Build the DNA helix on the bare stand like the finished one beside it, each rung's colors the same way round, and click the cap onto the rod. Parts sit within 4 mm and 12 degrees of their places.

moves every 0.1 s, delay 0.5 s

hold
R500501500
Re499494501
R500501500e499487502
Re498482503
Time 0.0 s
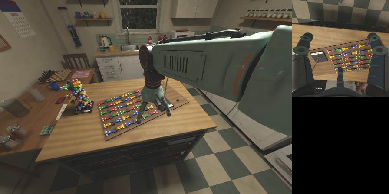C542 R507590327500600500403500523142t500418647i571541647m429541647e546515250 E514541

Re498481503
R500500500e498483503
Re498487503
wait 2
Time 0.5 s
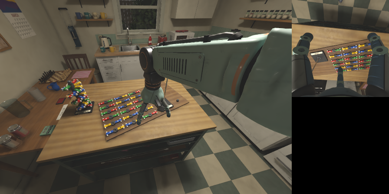C542 R507593327500600500403500523142t500418647i571541647m429541647e546514251 E514541

hold
hold
hold
hold
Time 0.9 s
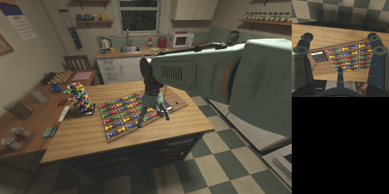C542 R507599328500600500403500523142t500418647i571541647m429541647e545514252 E514541

R501493502500504500500t500512500i490494500m510494500
R504484504500510500500
R509471510500524500500t500510499i491495499m509495499
R514464516500537500500t500507499i491495499m509495499
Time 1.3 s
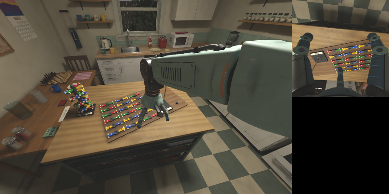C542 R507599328500600500403500523142t500418647i571541647m429541647e545514252 E514541

R518471521500546500500t500506500i490495500m510495500
R520485523500551500500t500506500i490494500m510494500
R519495523500552500500t500506500i489494500m511494500
R519499523500552500500t500507500i490494500m510494500
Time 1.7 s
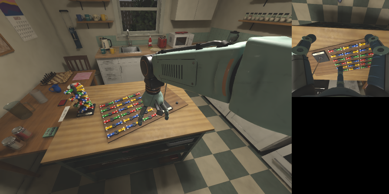C542 R508594329500600499406500534126t500429647i561535647m439535647e546514252 E514541

R520500522500551499500t500508500i490494500m510494500
R520500523501552499500t500508500i490494500m510494500
R519500523501552500500t500509500i490494500m510494500
R519500523501552500500t500509500i490494500m510494500
